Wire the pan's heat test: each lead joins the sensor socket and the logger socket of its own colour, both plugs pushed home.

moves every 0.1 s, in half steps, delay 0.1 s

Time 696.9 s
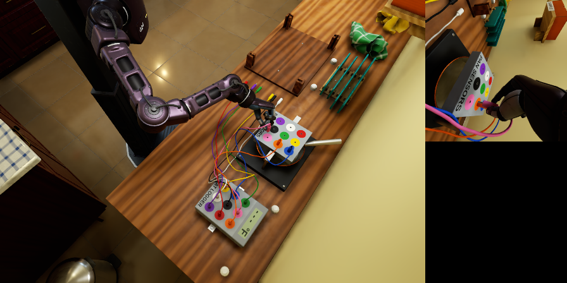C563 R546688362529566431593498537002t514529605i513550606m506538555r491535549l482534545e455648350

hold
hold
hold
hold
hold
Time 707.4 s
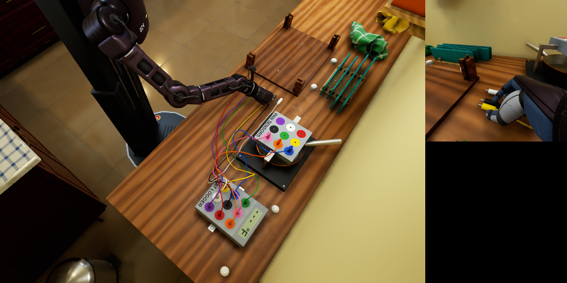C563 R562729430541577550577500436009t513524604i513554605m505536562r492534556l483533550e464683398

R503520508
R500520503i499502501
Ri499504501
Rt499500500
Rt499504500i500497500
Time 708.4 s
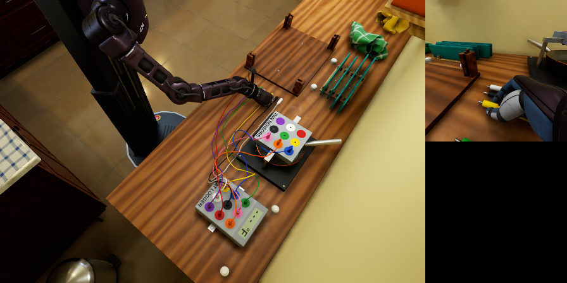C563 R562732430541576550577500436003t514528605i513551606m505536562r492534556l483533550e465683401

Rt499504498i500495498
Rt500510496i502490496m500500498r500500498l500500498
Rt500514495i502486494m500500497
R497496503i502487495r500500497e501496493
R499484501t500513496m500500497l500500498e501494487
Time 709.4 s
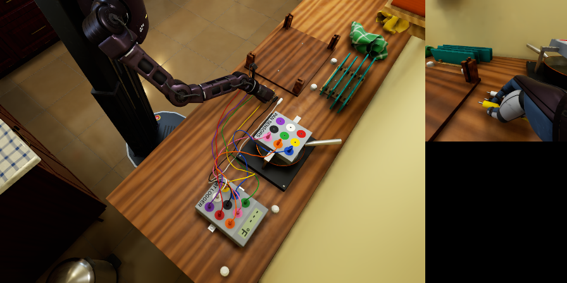C563 R562726430541577549577500436002t513529605i513550606m505537556r492534551l482533546e465682397

Rr500501499l500501499
hold
hold
R500478492497498500500
R501456482492496500500
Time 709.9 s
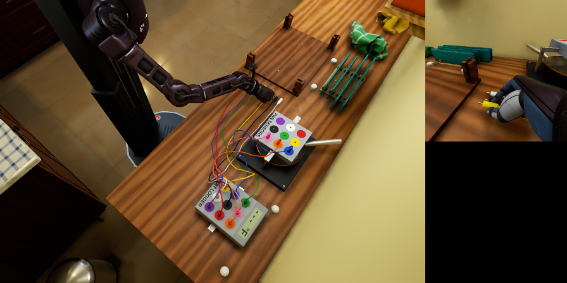C563 R562724430541577549577500436002t513529604i513550606m505537555r492535550l482534545e465682396

R502446474482492502500
R501448476475488503500
R502446474469484506500
R502446472466482506500t502506499
R501446467465482505500e522458460
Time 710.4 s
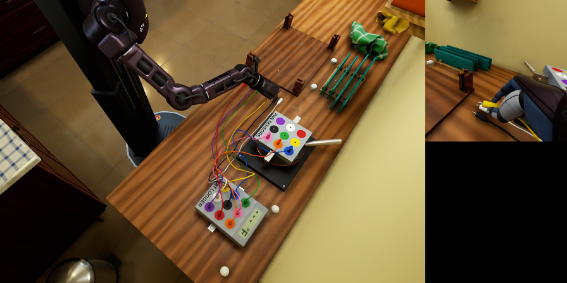C563 R563711422533588534584489447002t513529604i513550606m505537555r492535550l482534545e468675387

R499450463466482506500
R499452460466482506500
R499452460465482505500
R499456458465482505500
R498460456466482506500
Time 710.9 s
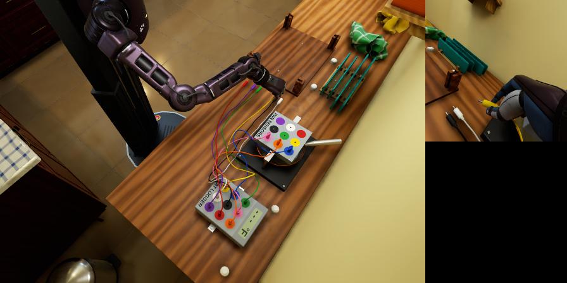C563 R563699410525596509592479467002t514529605i513550606m505537555r492535550l482534545e472665378

R498464453466482506500
R498466453466482506500
R496470449468482505500
R496472449468482505500
R496474449465482505500
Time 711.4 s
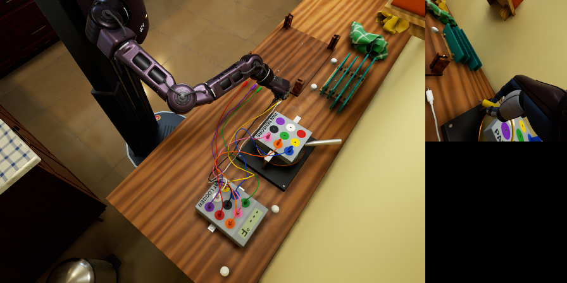C563 R562690395521596483597477490002t515529605i513550606m505537555r492535550l482534545e472656370

R496476449465482505500
R499476446465484505500
R499480446466484506500e494468475
R502482446468482505500
R506484445468482505500
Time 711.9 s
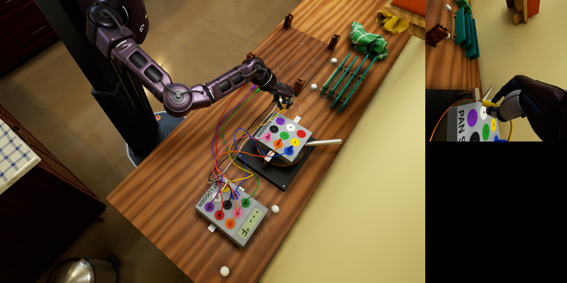C563 R562685380521588457598482512002t515529605i513550606m505537555r492535550l482534545e471649363

R509488445465482505500
R513492446465482505500
R519500449468484505500
R522506452469484503500
R522514457472486503500t499507498
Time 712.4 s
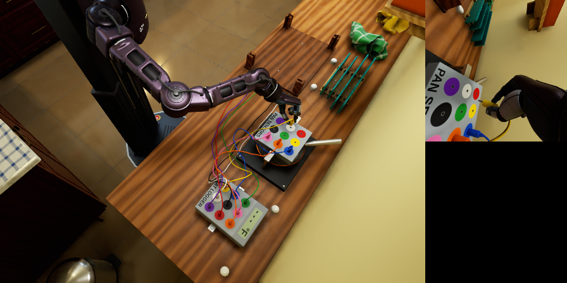C563 R567684364526572436595494531002t515529605i513550606m505537555r492535550l482534545e471646362

R521518461477488503500t499506498
R515524470487494502500
R510524479
R504516490
hold
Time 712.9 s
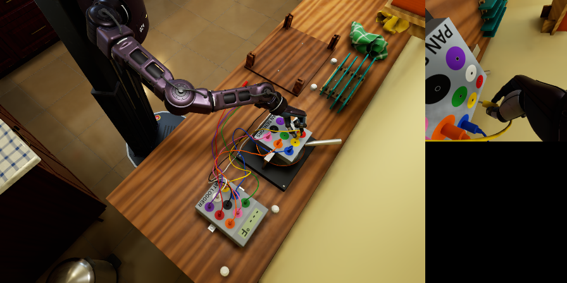C563 R571689356528565430593499536002t514529605i513550606m505537555r492535550l482534545e473647365

hold
hold
hold
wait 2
R499500501500498503500
R500504503502498507500
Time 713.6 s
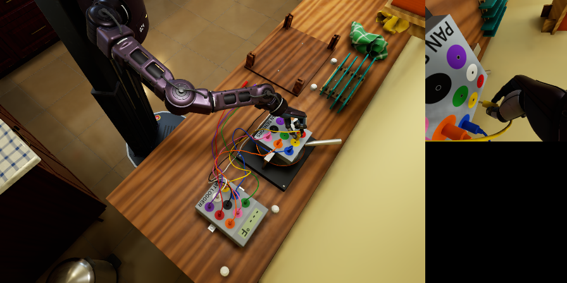C563 R571690356528566430593499537002t514529605i513550606m505537555r492535550l482534545e473647365

R500504503503498508500
R500504503502500507500
R500504503501500504500
R499504504
R497504503
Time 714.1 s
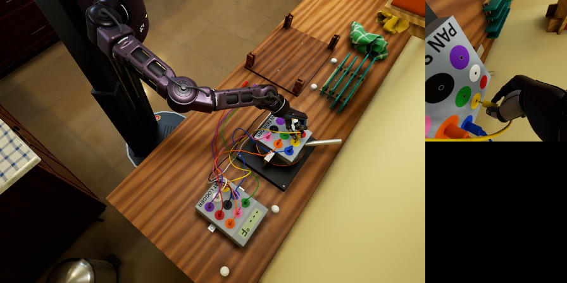C563 R572691356525568431593504537002t514529605i513550606m505537555r492535550l482534545e475646367

R497506500
R497506500
R497506503
R499504504
R499502501
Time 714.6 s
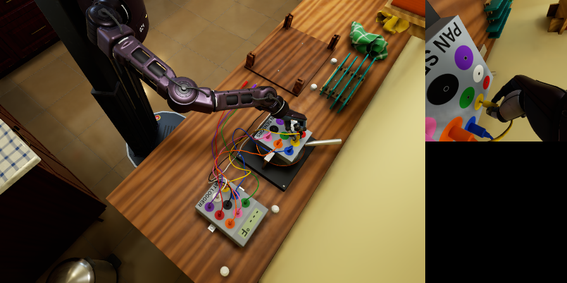C563 R572693356525568431593503537002t514529605i513550606m505537555r492535550l482534545e475647367

R499502501
hold
Rt501507498i501493498
Rt502508497i501492497m500501499r500501499l500500499
Rt502512496i502488496
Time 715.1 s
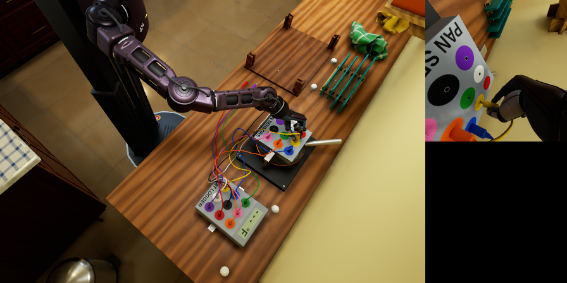C563 R572693356525568431593503537002t514529604i513550606m505537555r492535549l482534545e475647367

R499502501t503518493i503482493r499501498
R499506501t503523490i504479490m500500499l500501499
R497510503i504479490m500500498
R497512503t503523490i504478490
R499510501r500500499
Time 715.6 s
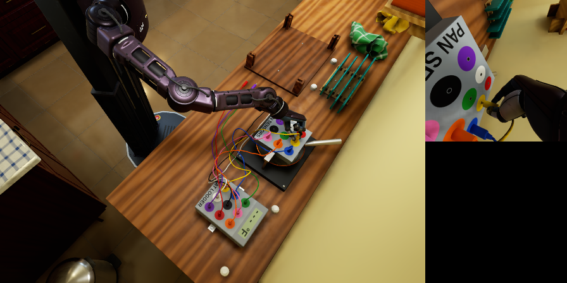C563 R572695356525568431593503537001t514530604i513549605m505538553r491536548l482535543e475648368

R497508500
R497508500
hold
hold
hold
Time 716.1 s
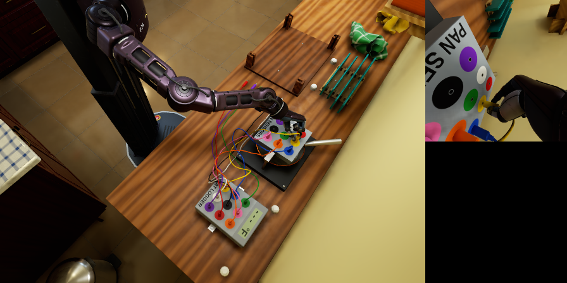C563 R572695356526568431593503537000t513531604i514549605m505538553r491536547l482535543e475648368

hold
R499500501
R499494501t503517494i503483493
R499494501t501506498i501494498
Rt499499500i499501500
Rt499497500i498503500
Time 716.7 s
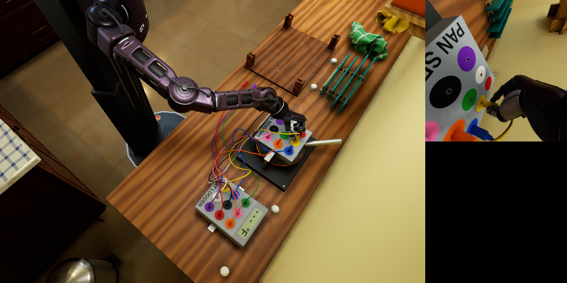C563 R572694356525568431593503537001t515530604i516550606m505538553r491536547l482535543e475648368

Rt499495500i499505500
Rt499492500i499506500m500499504r500500501l501498502
Rt499494500i498505500m500500505r500498505l500499502
Ri498502500m500500506r500499504l500498505
Rm500500505l500499504
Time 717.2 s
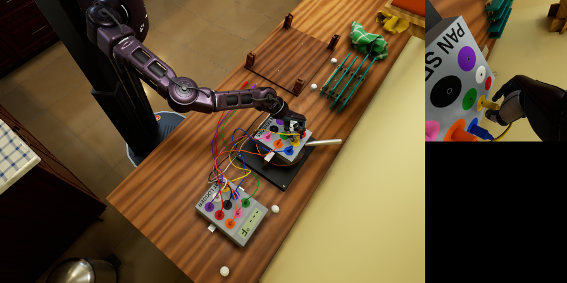C563 R572694356525568431593504537013t513522604i513557606m505537556r491535550l482534545e475648368

Rm500500502r500498503
R500496500499500499500m500500502r500498503
R500494489497500497500m500500502l501500501
R501492476494500494500m500500503l501500501
R497494469496500493500m500500502r500501501l501500501
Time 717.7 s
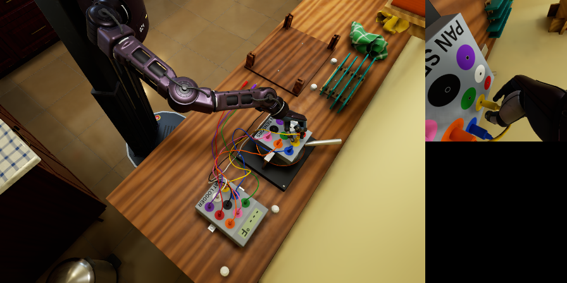C563 R572694354526567430593503537013t513522604i512557606m505537561r491533554l482533548e475648367

R494498472496500493500l500500501
R494506483r500501501l500500501
R496512490
R496516496m500499501
R497520497
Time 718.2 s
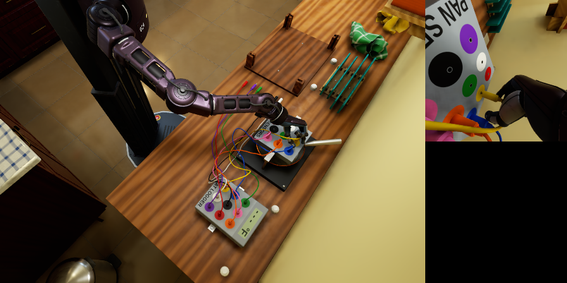C563 R572694350529564429593500537013t513522604i512557606m506537561r491534555l482533550e474649367

R500526503m499499502
R500530503
R500534503
R500532497
Rm500500504
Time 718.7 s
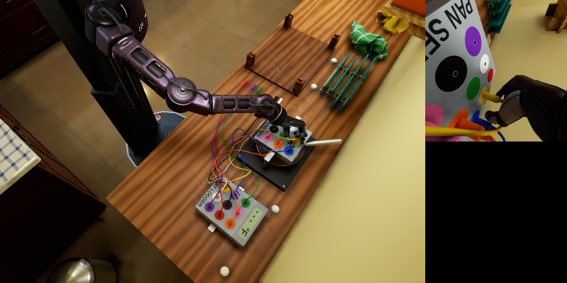C563 R572696351529564429593499537012t513522604i512557606m505536559r491534555l482533550e475650368

R496526496
Rm500500505
Rm500500505
Rm500500506
hold
R499524496m500500506
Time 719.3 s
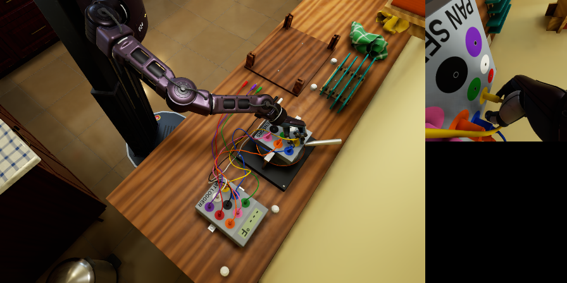C563 R572696351529564429593499537012t513522604i512557606m505536560r491534555l482533550e474650368

R499512496m500500506
R499496499m500500507e498490490
R503482511501502501500e500484492
R503468528506504500500
R497462547514508497500m499500503
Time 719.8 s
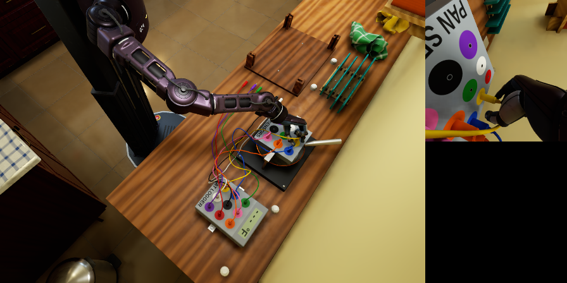C563 R572693353528566430593499536012t513522604i512557606m505536567r491534555l482533550e474648367

R491464558524514495500i500498499m500500498
R495470562531516494500t500505499i501493498m500500496
R507476565534518494500t499502500i500498500
R511486566535518495500t500504499i501496499m500500497
R508496566535518495500t500507498i501493498m500500497r500500498l500500498
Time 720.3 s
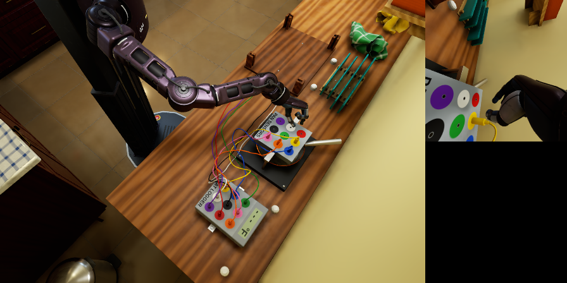C563 R573686370522582447597487520008t513524604i513553605m505536563r491534555l482533550e477647369

R496506565534518494500t500498500i500501500m500500499r500500501l501500500
R484514563534518494500t500502500i500499500r501500500
R476520560534518494500t500496502i499506502r500500501l500500501e492522503
R474524558534518494500
R471526556534518494500t500498501
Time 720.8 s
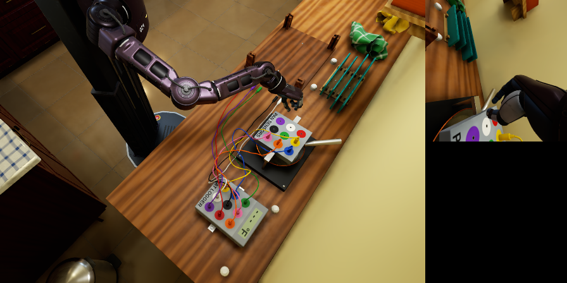C563 R569691387520594472598478498007t513525604i513553605m505536562r492534555l482533550e476653372

R470528557535518495500
R470528554534518497500
R468528553532518495500
R468530553534518494500
R467530552534518494500
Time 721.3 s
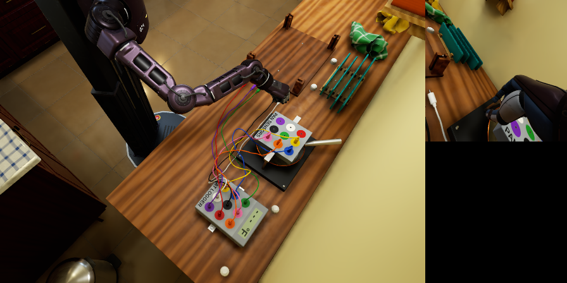C563 R562699402523597499594478474009t513524605i513554605m505536562r492534555l482533550e471663374

R466530553534518494500
R466532553534518494500
R467534554535518495500e473540513
R467534554535518495500
R467534554534518494500
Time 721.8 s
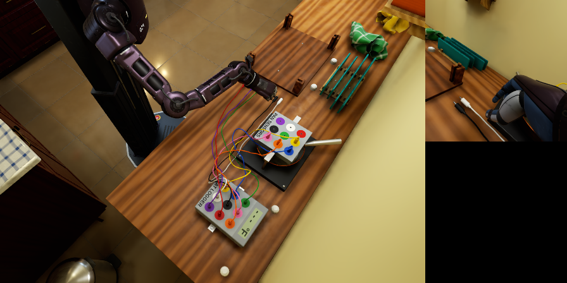C563 R553708416530592525587485453009t513524605i513554605m505536562r492534555l482533550e464674378

R468534553534518494500
R470536551532516495500
R473538549531516494500
R475540546527514495500
R480540541521512495500
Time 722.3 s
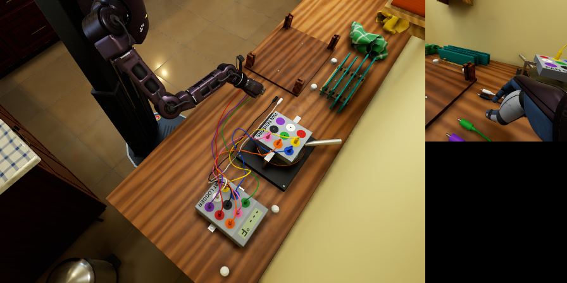C563 R546717430539580545578497437009t513524605i513554605m505536562r492534555l482533550e454686386

R491536533511506497500
R496532524504502499500
R500520514
hold
hold
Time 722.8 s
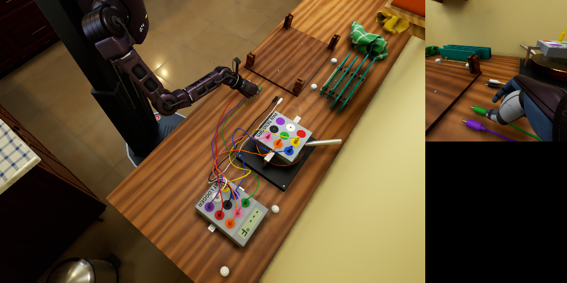C563 R545724435542577548576499435009t513524605i513554605m505536562r492534555l482533550e452689392

hold
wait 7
R507510510500502500500e509496508
R514518517501504501500
R517520522
R516522521500502500500
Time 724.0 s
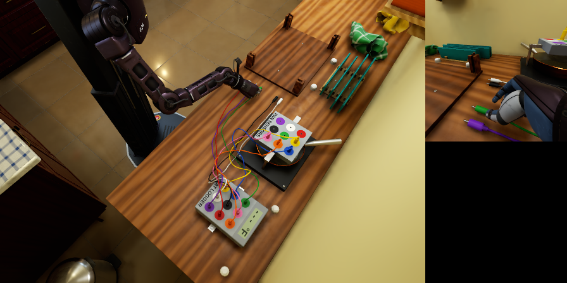C563 R547726437542577548575500434009t513524605i513554605m505536562r492534555l482533550e454689396

R514524517500502500500
R510524513
R504522507
R500516503
R499508501
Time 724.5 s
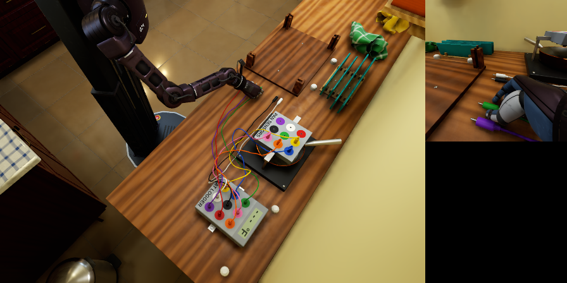C563 R550732440543577548574501433009t513524605i513554605m505536562r492534555l482533550e456689401

hold
R499506501
Rt499506500i500495500
hold
Rt499506500i500494500
Rt499506499i501493499
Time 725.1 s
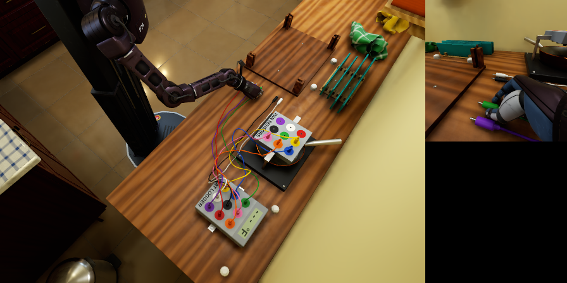C563 R550732440543576548574500433004t514528605i513553606m505536562r492534555l482533550e456689401

Rt499501499
Rt499506498i501492498
Rt499511496i501488496m500500498r500500498l501501498
Rt500516495i502485494m500500497
Rr500500497
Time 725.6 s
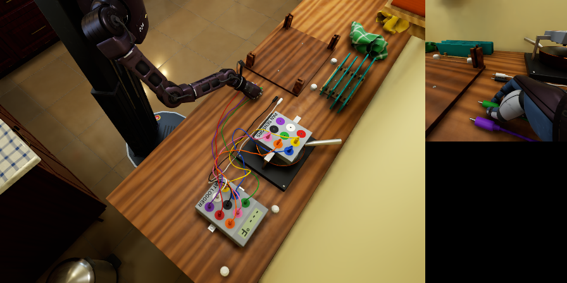C563 R550732440543576548574500433001t514530605i514550606m505536561r492534554l482533549e456689401

R497498503i502485494m500500497l500500498
R497486503m500500497r500500498
R500470503t501512496i502487495r500500498l500500498
R499462501t501508497i502491497m500500497r500500498l500500498
R499474501t501507498i501493498r500500498
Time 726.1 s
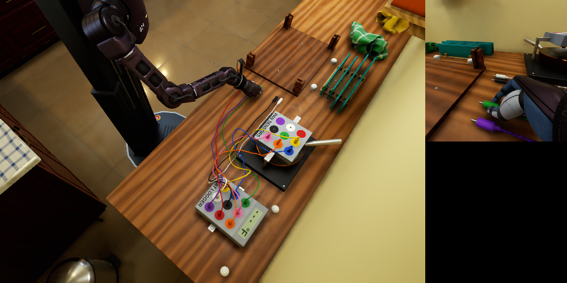C563 R550728440543577548574501433001t513530605i513550606m505536557r492533551l482534546e456689399

R499490501r500501498l500501498
Rm500501499
Rl500501500
R500496500
R500478492497498500500
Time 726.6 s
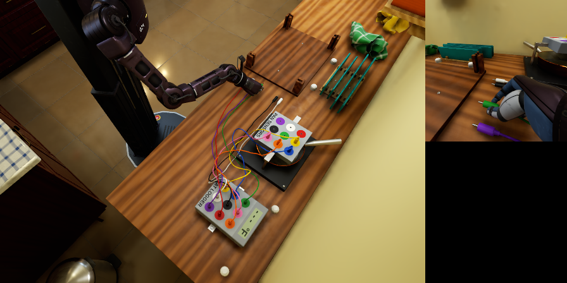C563 R550726440543577548574501433002t513530605i513550606m505537555r492534549l482535544e456688399

R503458483492496500500e512486470
R504448476483492503500
R504446473475486506500
R504446470469482506500
R504446467468482505500
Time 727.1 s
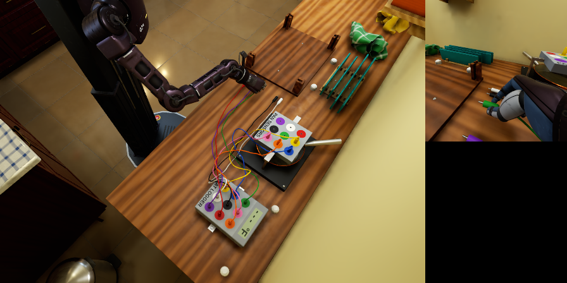C563 R551715434537584539579493440002t513530605i513550606m505537555r492534549l482535545e461683390

R504446465465482505500
R502450463465482505500
R504452462466482506500
R503456459466482506500e522456463
R502456455466482506500
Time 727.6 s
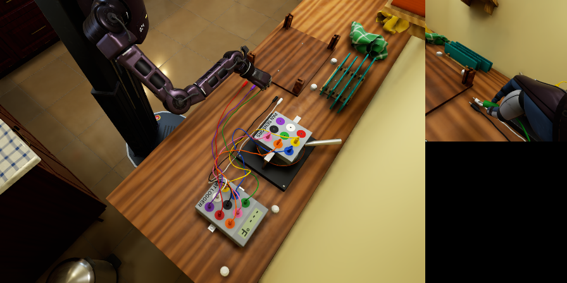C563 R552702423528595517589481458002t513530605i513550606m505537555r492534549l482535545e467673381

R501460453466482506500
R499464452466480506500
R501468450466480506500
R500470448466482506500
R499472446466482506500
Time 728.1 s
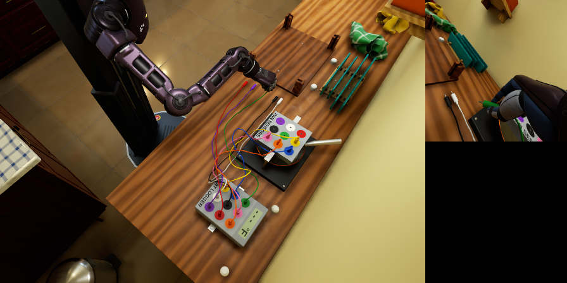C563 R552693408522597491595476481002t513530605i513550606m505537555r492534549l482535545e469663371

R500474445466482506500
R500478445465482505500
R503478445465482505500
R503478445466482506500e495464470
R506482445466482506500
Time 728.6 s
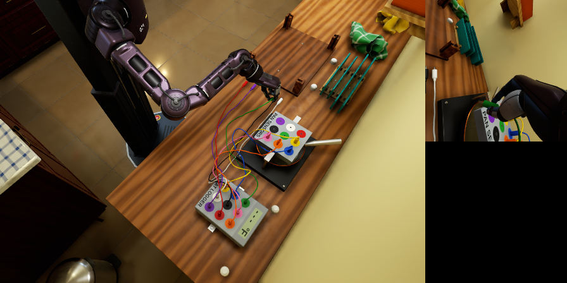C563 R553686392521591464598479505002t513530605i513550606m505537555r492534549l482535545e468654363

R506484445466482506500
R510488443466482506500
R515492445468482505500
R520500447468482505500
R523506450468484505500t501508498i501492498m500500501r500501500
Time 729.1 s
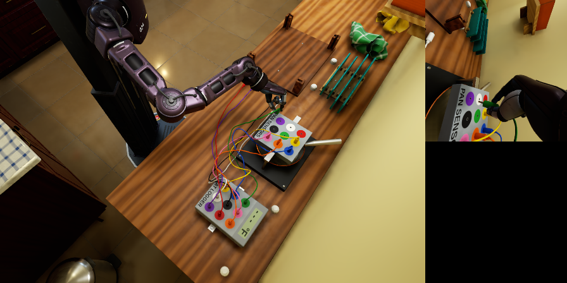C563 R556683376524577441596490526002t513530605i513550606m505537555r492534549l482535545e467649359

R523514456472486503500
R521520461477488503500
R516524469487492502500
R511524477
R504516490
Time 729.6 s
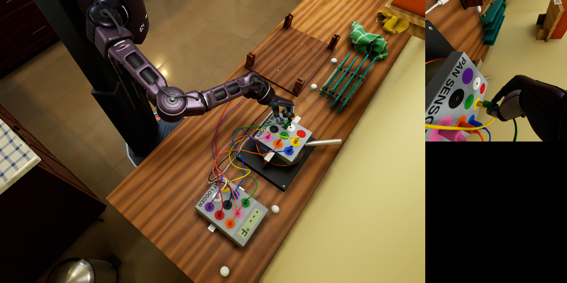C563 R562688364529566430593499537002t514530605i513551606m506537556r492535549l482535545e467649360

hold
hold
R497498503
hold
hold
hold
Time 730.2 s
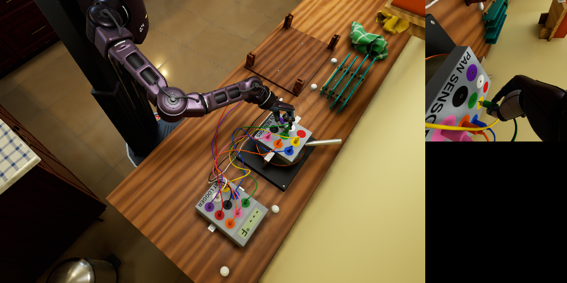C563 R563689363529566430593499537002t514530605i513551606m506537556r492535549l482535545e467650360

hold
hold
R497496503
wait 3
R500504503499500504500
R500510503499500507500
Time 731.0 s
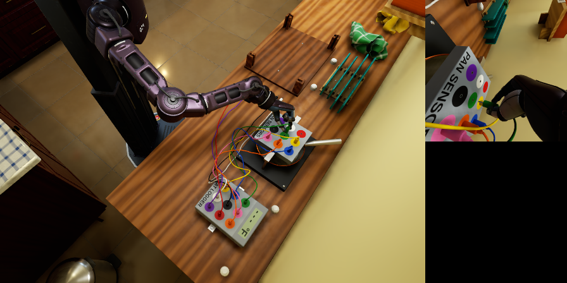C563 R563689363528566430593499537002t514530605i513551606m506537556r492535549l482535545e468649360

R500510503500500506500
R499508501
R497506503
R497504503
R499504501
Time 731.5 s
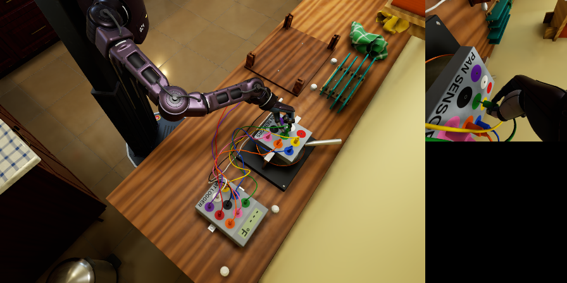C563 R563692363526567430593502537002t514530605i513551606m506537556r492535549l482535545e468650361

R499506501
R499506501
hold
R497500503
hold
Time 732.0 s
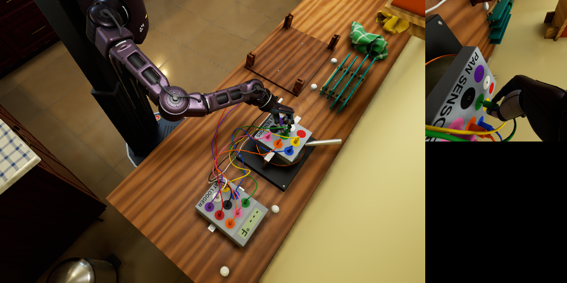C563 R563693363526567430593502537002t514530605i513551606m506537556r492535549l482535545e468651362

hold
hold
hold
R499502501t501509497i502490497
R499506501t501511496i502488496m500500499r500500499l501500499
R499508501t501512496m500500498
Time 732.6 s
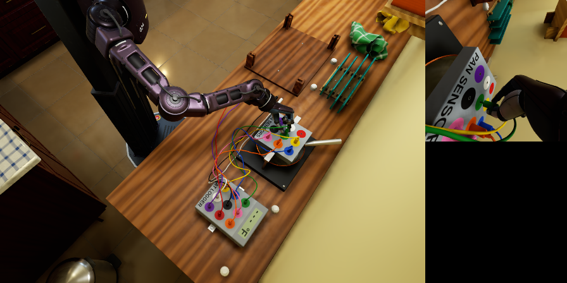C563 R563694363526567430593502537002t513530605i513551606m506537556r492535549l482535545e468651362

R499510501t502514495i503485494r500501498l500500498
R499510501t502516494i503483493m500500498
R497508503t502518493i503481492
Rt503521491i503479491
Rt504523490i505477490
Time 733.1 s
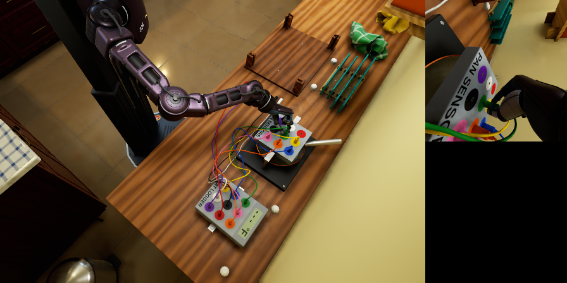C563 R563695363527566430593502537001t513530605i513550606m506538553r492536547l482535543e468652362

Rt504524489i505476489
hold
hold
R499500501
R499494501t503518493i503481492
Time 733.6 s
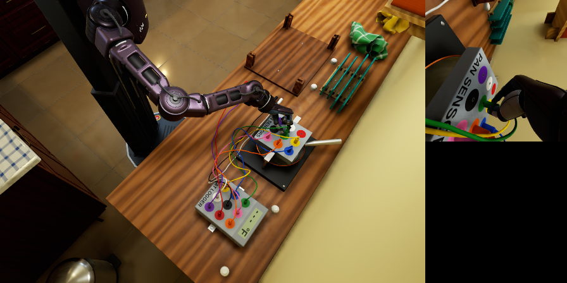C563 R563695363527566430593502537000t513531604i513550606m506537553r492536547l482535543e468652362

Rt501506498i501493498
Rt499499500i499501500
R497498503t498497500i494503500
Rt499495500i498505500
Rt499492500i498507499m500499504r500498502l500500502
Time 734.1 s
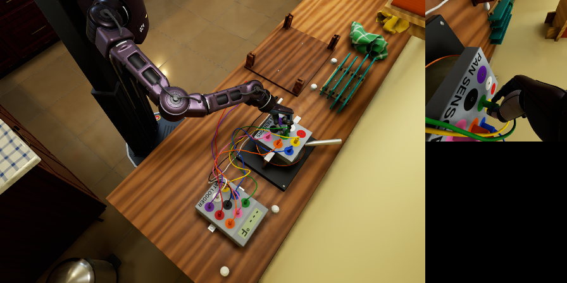C563 R563695363526567430593502537005t513528605i513553606m506537553r492536547l482535543e468651362

Ri499505499r500497503l500499503
Rt500496500i499502499m500499507r500498505l501498505
Rl500499503
Ri500499500m500500504r500500503l500500503
R497498500l500500502
